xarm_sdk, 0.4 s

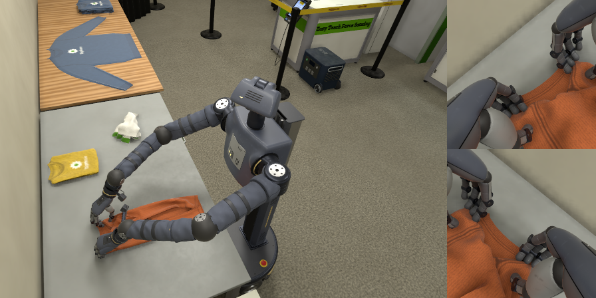R 704 -63 817, -8 16 -98, 98 21 -4, 22, tips 16 33 121, 21 68 124, 4 72 124, -12 72 121, -28 74 110. L 707 64 817, -8 -15 -99, -97 25 4, 23, tips 16 -33 122, 21 -69 124, 4 -73 124, -12 -72 122, -28 -73 109. Base. Camera 624 785 2026, -35 -63 -69, -91 42 8
right.set_servo_cartesian([703.7, -62.7, 817.1, -177.7, -10.0, 101.9])
right.set_gripper_position(198)
right.move_thumb(16.3, 32.7, 121.3)
right.move_index(21.0, 68.1, 123.9)
right.move_middle(4.2, 72.1, 123.6)
right.move_ring(-12.3, 71.5, 121.5)
right.move_little(-28.0, 73.7, 109.6)
left.set_servo_cartesian([707.2, 64.1, 817.1, 177.8, -9.7, -104.4])
left.set_gripper_position(205)
left.move_thumb(16.3, -32.6, 122.1)
left.move_index(21.0, -68.7, 124.2)
left.move_middle(4.1, -72.9, 123.8)
left.move_ring(-12.3, -71.8, 121.5)
left.move_little(-27.8, -73.3, 109.3)
base.move(0.0, 0.0, 0.0)

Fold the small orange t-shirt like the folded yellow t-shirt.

right.set_servo_cartesian([696.6, -64.6, 812.9, -176.9, -9.9, 101.8])
right.set_gripper_position(0)
right.move_thumb(17.3, 53.0, 115.6)
right.move_index(20.5, 53.1, 121.1)
right.move_middle(4.2, 59.4, 122.3)
right.move_ring(-12.2, 62.4, 121.3)
right.move_little(-27.4, 64.4, 109.6)
left.set_servo_cartesian([700.2, 66.3, 814.5, 177.3, -9.7, -104.3])
left.set_gripper_position(0)
left.move_thumb(17.6, -53.4, 115.1)
left.move_index(20.2, -53.5, 120.4)
left.move_middle(4.0, -61.0, 122.4)
left.move_ring(-12.2, -63.6, 121.3)
left.move_little(-28.0, -65.6, 109.3)
